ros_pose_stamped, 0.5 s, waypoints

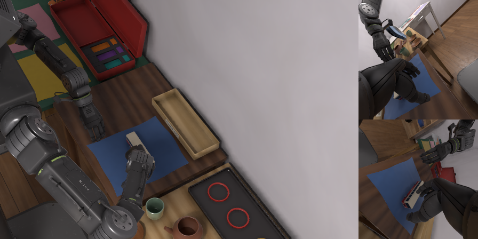R 391 -202 903, 43 -1 -90, -8 100 -5, 53, tips 13 7 105, 18 73 105, 3 72 105, -10 73 102, -23 74 92. L 307 13 880, 0 -2 -100, -3 100 -2, 53, tips 12 -6 105, 17 -72 106, 3 -72 105, -11 -72 102, -23 -74 92. Base. Camera -61 -1050 2373, 35 51 -79, 85 -52 5
right_pose: {position: {x: 0.3912, y: -0.2016, z: 0.9033}, orientation: {x: -0.046, y: 0.974, z: -0.015, w: 0.220}}
right_gripper: {position: 0.0531}
right_thumb: {thumb_x: 0.0127, thumb_y: 0.0065, thumb_z: 0.1047}
right_index: {index_x: 0.0176, index_y: 0.0726, index_z: 0.1054}
right_middle: {middle_x: 0.0034, middle_y: 0.0718, middle_z: 0.1054}
right_ring: {ring_x: -0.0105, ring_y: 0.0726, ring_z: 0.1023}
right_little: {little_x: -0.0233, little_y: 0.0739, little_z: 0.0916}
left_pose: {position: {x: 0.3068, y: 0.0127, z: 0.8804}, orientation: {x: -0.014, y: 1.000, z: -0.010, w: 0.001}}
left_gripper: {position: 0.0533}
left_thumb: {thumb_x: 0.0125, thumb_y: -0.0063, thumb_z: 0.1047}
left_index: {index_x: 0.0174, index_y: -0.0724, index_z: 0.1057}
left_middle: {middle_x: 0.0031, middle_y: -0.0720, middle_z: 0.1051}
left_ring: {ring_x: -0.0109, ring_y: -0.0724, ring_z: 0.1023}
left_little: {little_x: -0.0231, little_y: -0.0740, little_z: 0.0920}
base: {forward: 0.0000, left: 0.0000, turn_left: 0.000}

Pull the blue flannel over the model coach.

right_pose: {position: {x: 0.3051, y: -0.1999, z: 0.8810}, orientation: {x: 0.021, y: 1.000, z: 0.012, w: -0.001}}
right_gripper: {position: 0.0532}
right_thumb: {thumb_x: 0.0128, thumb_y: 0.0069, thumb_z: 0.1047}
right_middle: {middle_x: 0.0034, middle_y: 0.0724, middle_z: 0.1053}
right_ring: {ring_x: -0.0105, ring_y: 0.0723, ring_z: 0.1023}
left_pose: {position: {x: 0.3070, y: 0.0130, z: 0.8804}, orientation: {x: -0.015, y: 1.000, z: -0.010, w: 0.001}}
left_gripper: {position: 0.0536}
left_thumb: {thumb_x: 0.0125, thumb_y: -0.0055, thumb_z: 0.1047}
left_index: {index_x: 0.0174, index_y: -0.0725, index_z: 0.1057}
left_middle: {middle_x: 0.0031, middle_y: -0.0718, middle_z: 0.1052}
left_ring: {ring_x: -0.0109, ring_y: -0.0726, ring_z: 0.1023}
left_little: {little_x: -0.0231, little_y: -0.0740, little_z: 0.0921}
base: {forward: -0.0001, left: 0.0000, turn_left: 0.000}
